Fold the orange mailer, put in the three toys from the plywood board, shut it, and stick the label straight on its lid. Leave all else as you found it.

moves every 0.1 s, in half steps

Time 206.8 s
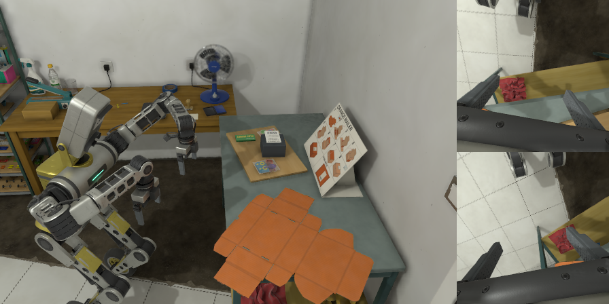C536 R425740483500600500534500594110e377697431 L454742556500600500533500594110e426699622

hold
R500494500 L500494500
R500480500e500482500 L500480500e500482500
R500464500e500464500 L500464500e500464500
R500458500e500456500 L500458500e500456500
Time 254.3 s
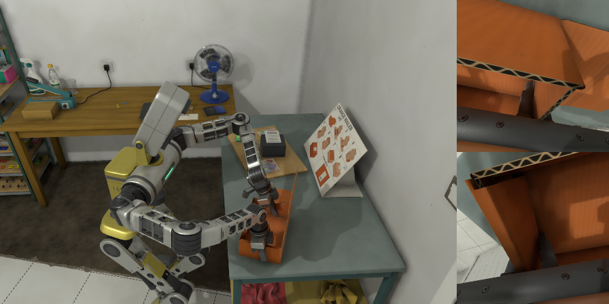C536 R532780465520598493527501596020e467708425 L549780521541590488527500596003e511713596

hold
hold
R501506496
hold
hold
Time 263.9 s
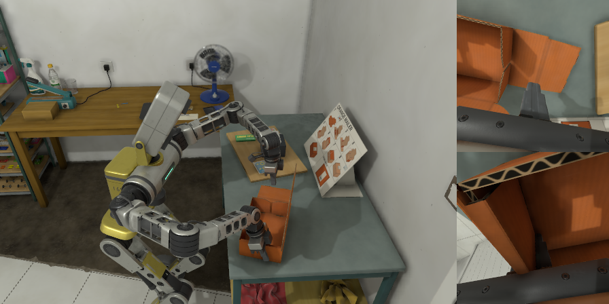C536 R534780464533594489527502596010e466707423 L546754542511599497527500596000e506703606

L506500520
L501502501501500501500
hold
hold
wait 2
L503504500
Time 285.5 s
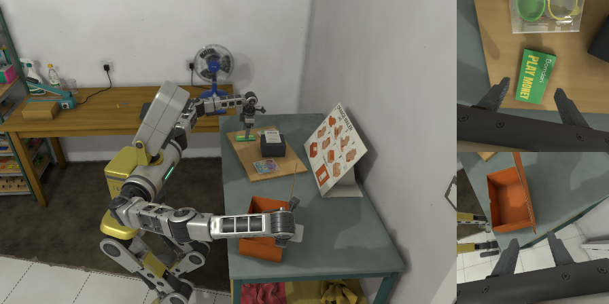C536 R541722440514584553597500474049e466697429 L520774665490599499511500401077e456722649

L500548500
L500532500
L500516500
hold
hold
L500500500499500501484
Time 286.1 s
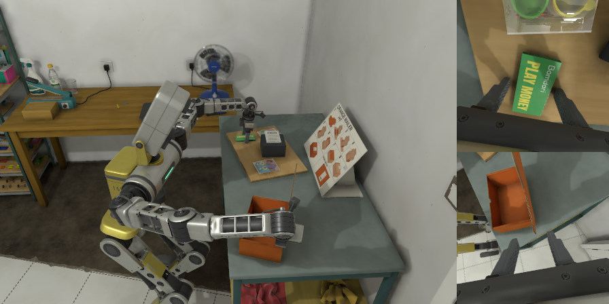C536 R541722441514584553597500474049e466697429 L520780665490599499511500401077e456722649

hold
hold
hold
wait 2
L500500500500500500497
hold
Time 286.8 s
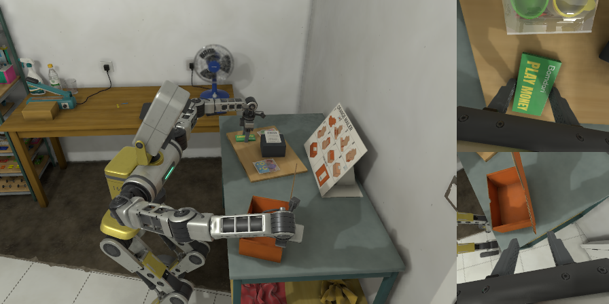C536 R541722441514584553597500474049e466697429 L520780665489599499511500401058e456722649

L500500500500500500497
hold
L500500500500500500497
hold
L500500500500500500497
L500500500500500500497
L500500500500500500497
hold
L500500500500500500497
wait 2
L500480500
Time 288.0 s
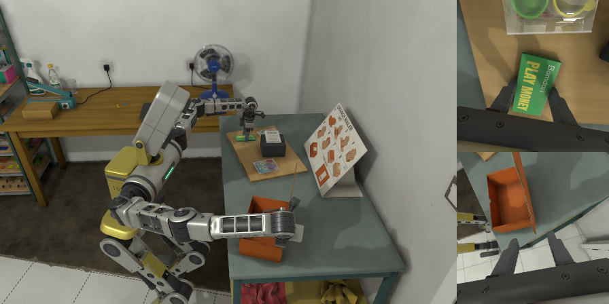C536 R541722441514584553597500474049e466697429 L520779665489599499511500401053e456722649

L500456500
L500418500500506500500
L499390499499514499500
L501396493496534499500
L501422487494552500500
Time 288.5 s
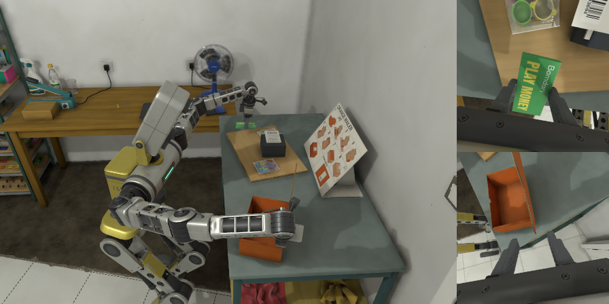C536 R541722440514584553597500474049e466697429 L520756664490599498493498400053e458721649

L505454474494552500500
L506474462493542499500
Re499500501 L508482456493538499500e501488499
L510488446491544497500
L513494422487558496500
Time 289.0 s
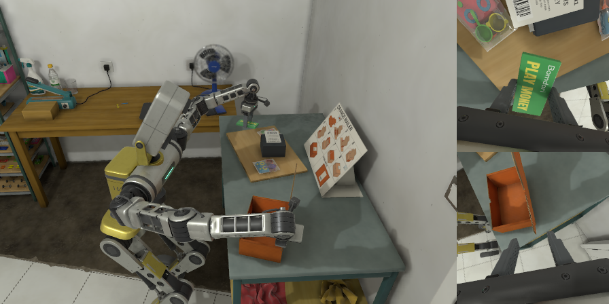C536 R541722441514584553597500474049e466697429 L522750652491599496451492413053e460719648

L514496412487562493500
L514498415488562492500
L514500415488562492500
L516500413490562490500
L516500413491560489500
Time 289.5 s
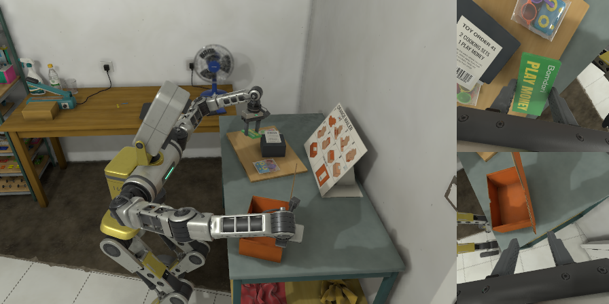C536 R541722441514584553597500474049e466696429 L527750629495599490411491456053e462719647

L514500415491560489500
L514500415493562488500
L516500416494562486500e532514489
L516500416497560486500e536516485
L516500416497560486500e540514477
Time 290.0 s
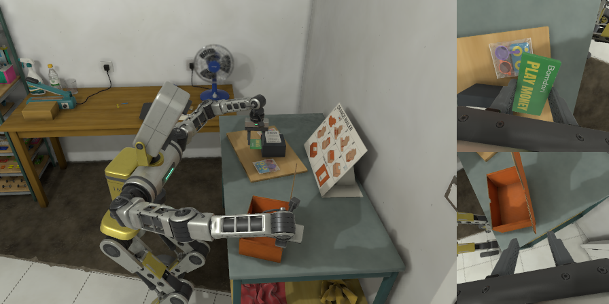C536 R541722441514584553597500474049e467697430 L531750605500599487401502513053e471722644

L516498416500562486500e544514476
L516500416501562484500e547516470
L516500416502560486500
L513500416502560486500
L514500417505562486500
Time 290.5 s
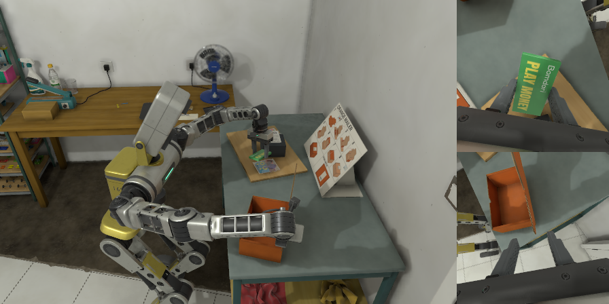C536 R541722440514584553596500474049e467697429 L535750582506599487425513565053e484726636

L516500416508562486500e552504456
L516500416508560486500e551494452
Re500502500 L516500416509560487500e547484453
L514500417511560488500e546480448
L514500417511560488500e545476446
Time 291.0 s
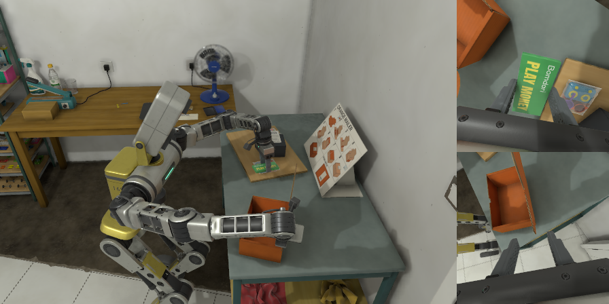C536 R541722440514584553596500474049e466697429 L539750559512599492475511596053e498724623

L514500417511562491500e543480439
R499500501 L514500417512562493500e539474435
L510500408511554494500e537470428
L504502397511542497500
L498506383507526501500
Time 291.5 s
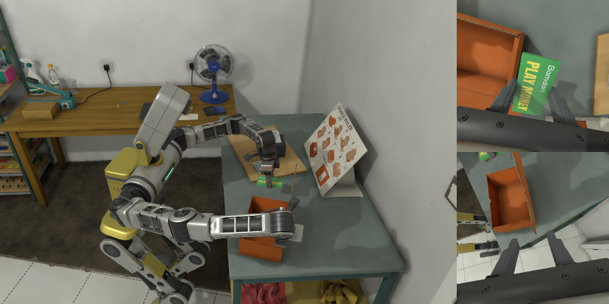C536 R541722441514584553596500474049e466697429 L542750534513599496524500597053e509718603

L492510374503510503500
L490524381502502504500
L495544400
L499544434500500503500
L499522472
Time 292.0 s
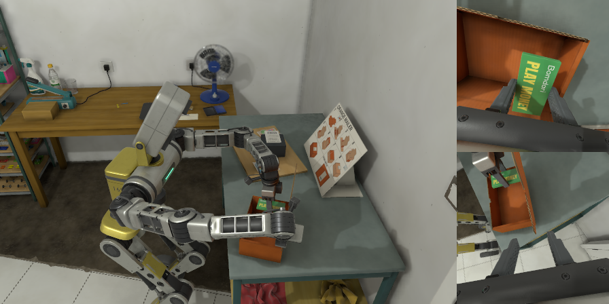C536 R541722441514584553596500474049e466697429 L541758508510599498527499596053e514719577

hold
L501500501
hold
hold
L500526500
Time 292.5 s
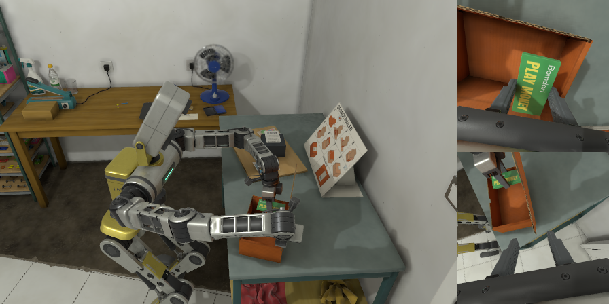C536 R541722441514584553597500474049e466697429 L541759508510599497526500596053e514719577

L499564501500498500500
L499590501
L500596500
L500578500
L499550501500500500513
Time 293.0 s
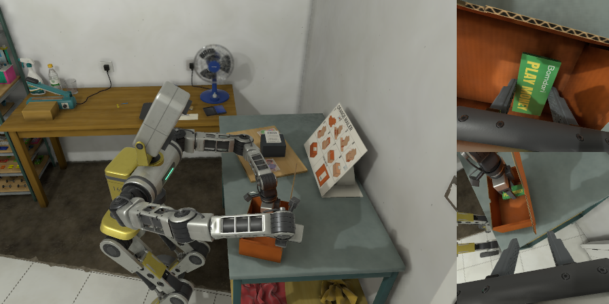C536 R541722441514584553597500474049e466697429 L541780508510599498525500597053e514730578

L500522500
L500508500
hold
hold
hold
L493444502
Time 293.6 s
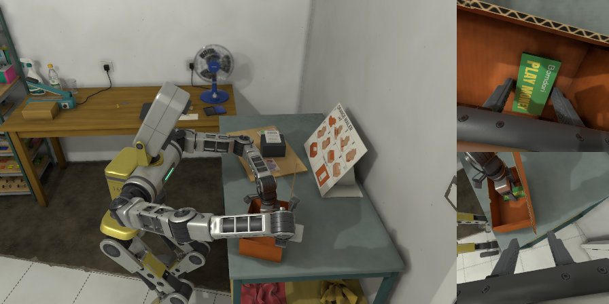C536 R541722441514584553597500474049e466697429 L540782509510600498525500597066e514731579

L489388503
L488366507
L489378520500496500507
L496414560500488500500e493442551
L503454602500482500514e487466590
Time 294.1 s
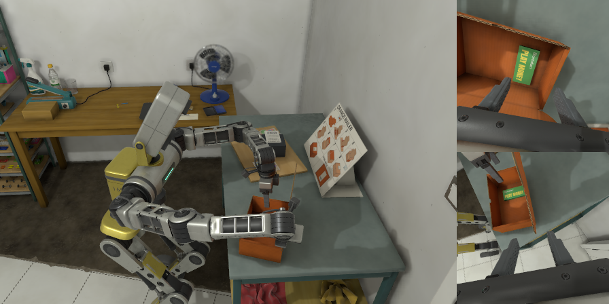C536 R541722440514584553597500474049e466697429 L538752518511599498520500598080e513716584

L510484627499478501500e478490611
L511498631500476503507e470504611
L511502631501476501500e464510603
L511500631501476501506
L511502634501476501500
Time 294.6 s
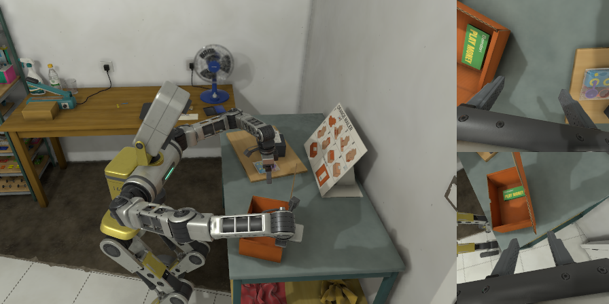C536 R541722441514584553597500474049e466697429 L541751554510599500498501600093e505716613

L511502634500476500507
L513500633501476499500
L511500631503476500507
L511502631501476501500
L510512624500478500500
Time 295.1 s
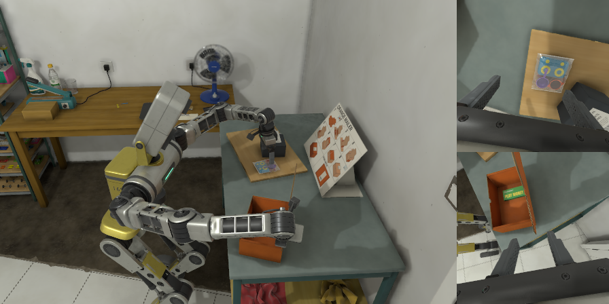C536 R541722441514584553597500474049e466697429 L544751590510599502475500597107e488719633

L509550593500484500500
L506582555500490500500
L502564524
hold
hold
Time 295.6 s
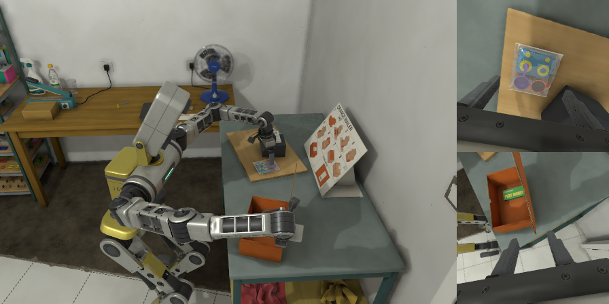C536 R541722441514584553597500474049e466697429 L544764600510599503469501595107e480722639

hold
L501522499501500501500
L503544500503502500500
L503556500
L500558500
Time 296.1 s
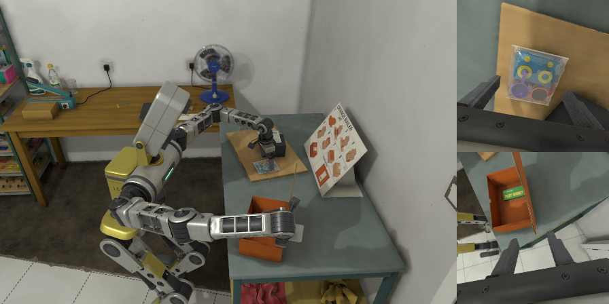C536 R541722441514584553597500474049e466697429 L545773600510599504470499595107e480723639

L500548500
L499532501
L499516501
hold
hold
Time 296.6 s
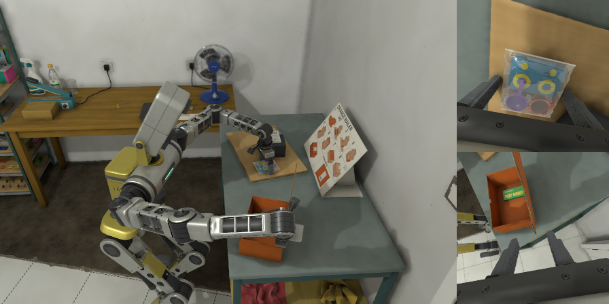C536 R541722441514584553597500474049e466697429 L545779600510599504470499595107e480725639

L501500499500500500460
L501500499500500500460
L500500500500500500460
L500500500500500500490
L500500500500500500490
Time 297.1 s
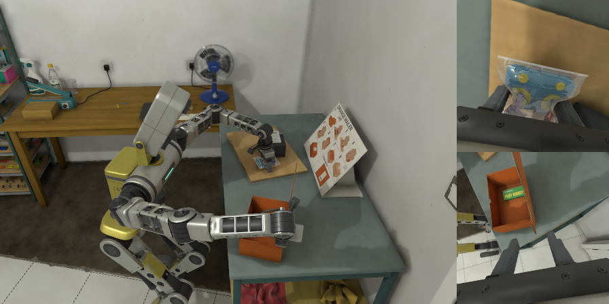C536 R541722441514584553597500474049e466697429 L545779600510599504470499595066e480725639

hold
hold
L500498500500500500497
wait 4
L500500500500500500497
hold
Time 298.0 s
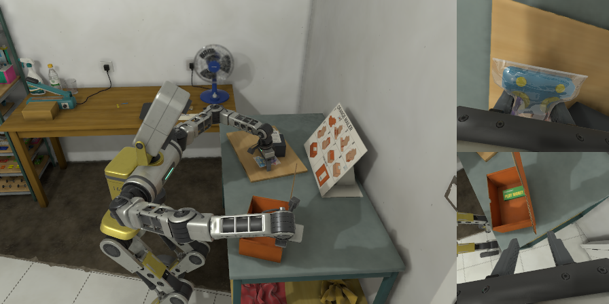C536 R541722441514584553597500474049e466697429 L545779600510599504470499595047e480725639

hold
hold
L500482500
L500456500
L499418499
Re501500501 L500390494e512474493
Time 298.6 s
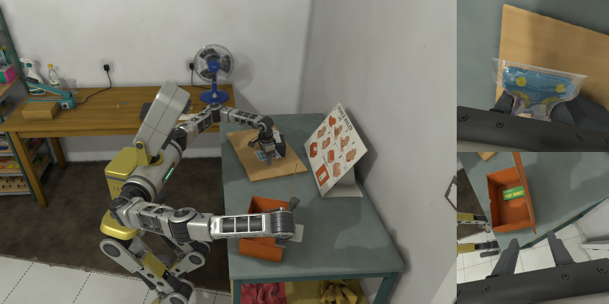C536 R541722441514584553597500474049e466697429 L545766600510599504470499595047e480723639

L499386475500506500500e525472482
L498404449500514500500e537476472
L496446414501524499500e547484462
L496482384500530497500e551488454
L494500371500534497500
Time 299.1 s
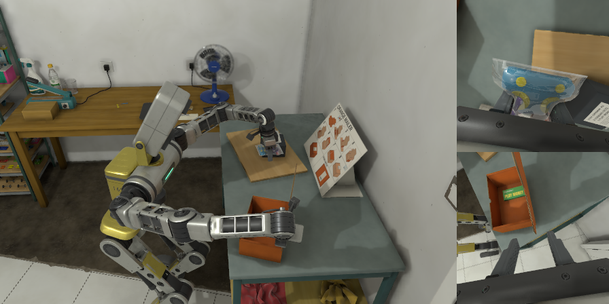C536 R541723441514584553596500474049e466697429 L544749579512599502489500599047e490718631

L494502369500536497500
L494502369500536497500
L494502369500534497500
L493502370499530499500
L490502373499526499500
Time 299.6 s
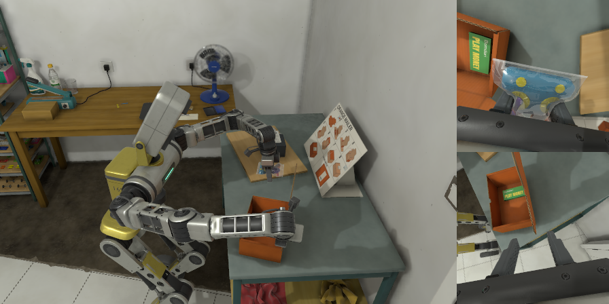C536 R541722441514584553597500474049e466697429 L542750543514599498520499598047e506716610

L485504373500516500500
L480506372499506501500
L479506373500502503500
L479506373
L479506373500500503500
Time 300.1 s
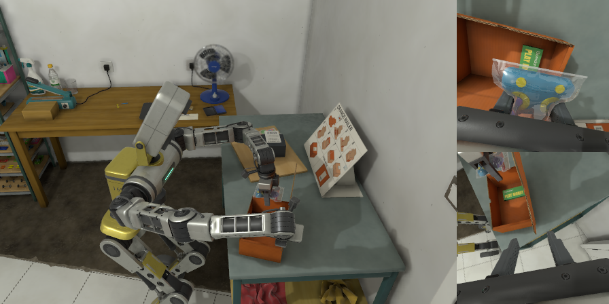C536 R541722441514584553597500474049e466697429 L537751508512599498525499597047e514714581

L479510376
L485530390500500503500
L493546411
L500536450
L501514484
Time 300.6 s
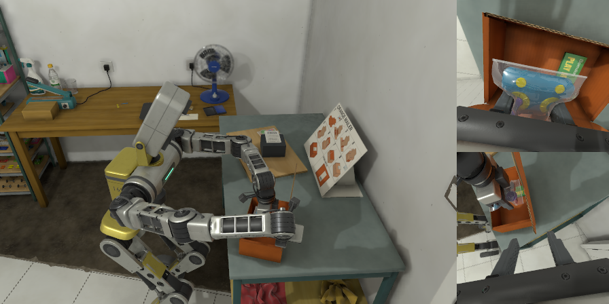C536 R541722440514584553596500474049e466697429 L535759486510599499525499597047e511716556

L501502501
hold
hold
hold
L500540500
L500578500
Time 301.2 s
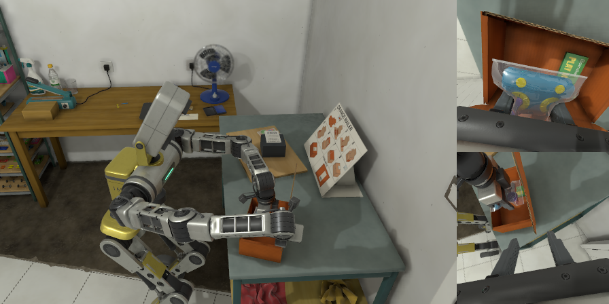C536 R541722441514584553597500474049e466697429 L535762486510599498525499597047e511718556

L500596500
L500588500
L499564501
L500538503500500500540
L501516501500500500540
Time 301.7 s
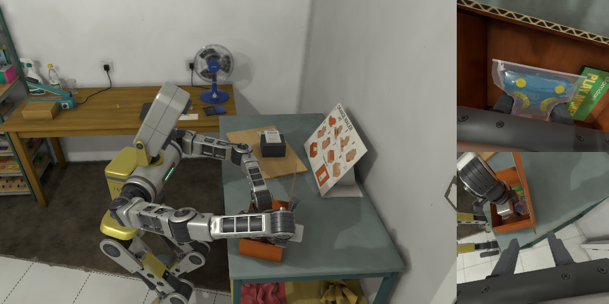C536 R541722441514584553597500474049e466697429 L535782486510599498525499597056e511728557

L500504500500500500540
L499500499500500500514
hold
hold
hold
hold
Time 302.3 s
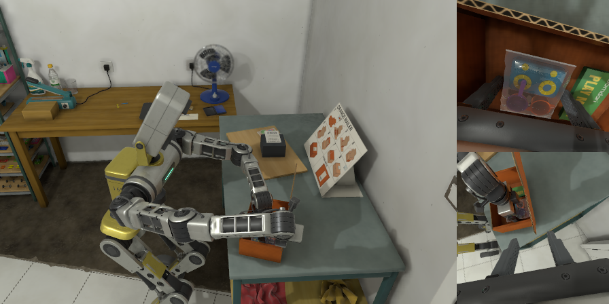C536 R541722441514584553597500474049e466697429 L535782486510599498525499597100e511728557

L496446502
L490392502
L487368505
L489380515499494501500
L497414550499474501500
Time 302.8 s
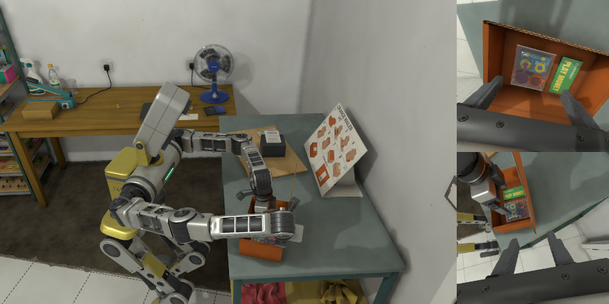C536 R541722441514584553597500474049e466697429 L532755489510599498521500598100e512715558

L504454586499454501500
L512482607497442500500
L515494613497438500500e504484607
L514500614497438500500e495482608
L514500614497438500500e488494607
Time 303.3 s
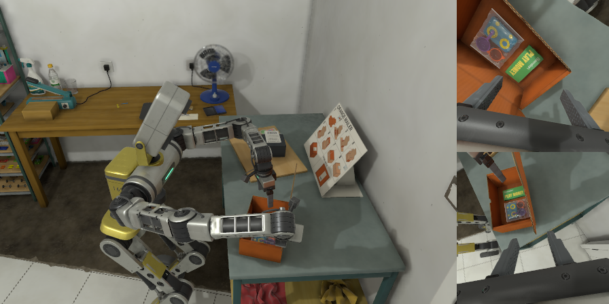C536 R541722441514584553597500474049e466697429 L535751518511599500467503594100e513711584

L515500616496438499500
L515500616496438499500
L514500614496438499500
L515498613496438499500
L515498613497438497500
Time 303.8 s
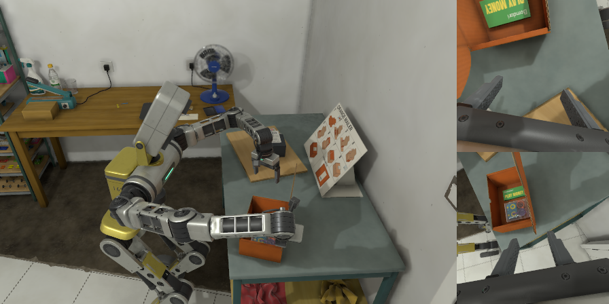C536 R541722441514584553597500474049e466697429 L539751549512599502420508560100e505713610

L514498614496438496500
L514498614496440496500
L515498613494440497500
L515500613493438496500
L515500613494438495500
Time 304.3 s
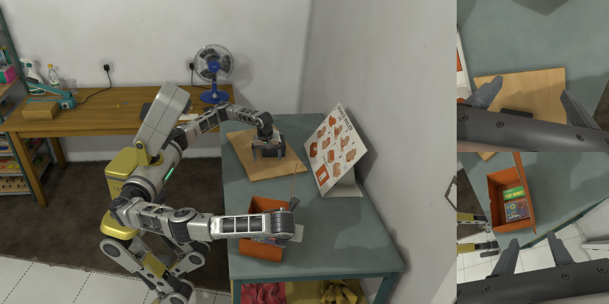C536 R541722441514584553597500474049e466697429 L543750581514599504401513505100e492716629

L515498613494440495500
L516498614493440493500
L516498614491440495500
L515498613491440495500
L514500611491438495500
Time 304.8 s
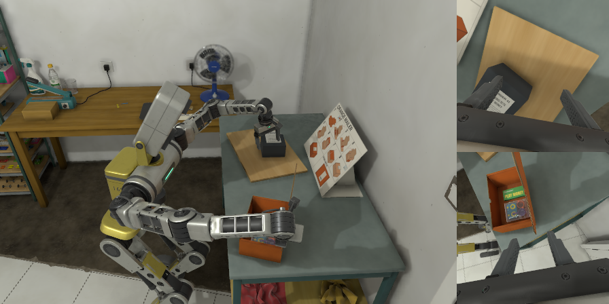C536 R541722441514584553597500474049e466697429 L547750612516599505415516450100e478719640

L515500613490438493500
L515498613490440493500
L515498613490440493500
L515498613489440495500
L515498613489440495500
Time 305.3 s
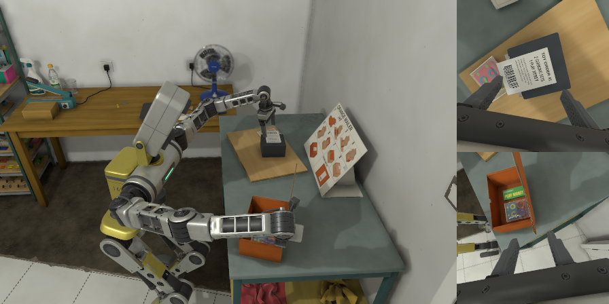C536 R541722441514584553597500474049e466697429 L550749643519598504458511410100e472720644

L515498613489440495500
L516500611489442495500
L518506607487442496500
L516514597487440496500
L511534568487440496500
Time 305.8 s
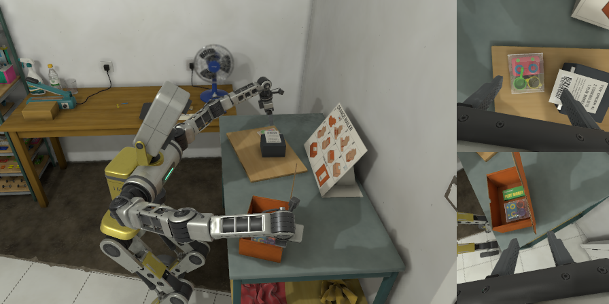C536 R541722441514584553596500474049e466697429 L554752671520598502514499401100e479718639

L505548538490444496500
L503534517494464497500
hold
hold
hold
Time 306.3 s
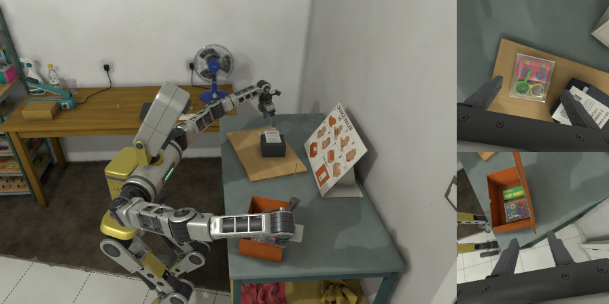C536 R541722441514584553597500474049e466697429 L554758674521598503535495406100e481719639

L509512503499500499500
L514526505496498499500
L513542501
L506552497
L503556497
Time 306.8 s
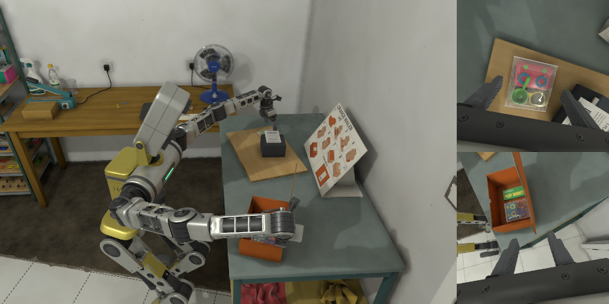C536 R541722441514584553597500474049e466697429 L556768675522598501535493407100e483721637

Re500502500 L503554494e492512506
L503544494
L500532497499500499500
L500524497
L501518499500500500492
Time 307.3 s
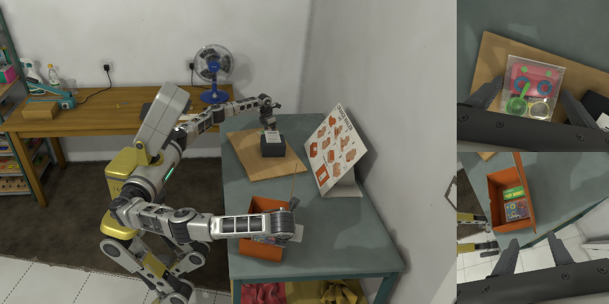C536 R541722441514584553596500474049e466697429 L557777673522597501535493407100e481724638

L501512499504500501500
L500506500507500504480
L497504503510500504500
L500502500510500504500
L500500500
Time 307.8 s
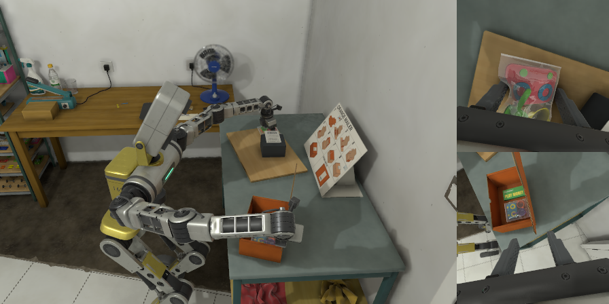C536 R541722441514584553597500474049e466697429 L557779674519598508536500407078e481725638

hold
hold
L500500500500502500490
L500500500500502500490
L500500500500500500490
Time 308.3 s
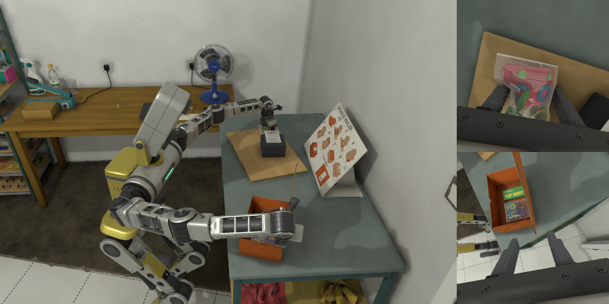C536 R541722441514584553597500474049e466697429 L557779674519598508535500406060e481725638

L500500500500500500490
L500500500500500500490
hold
L500500500500500500497
hold
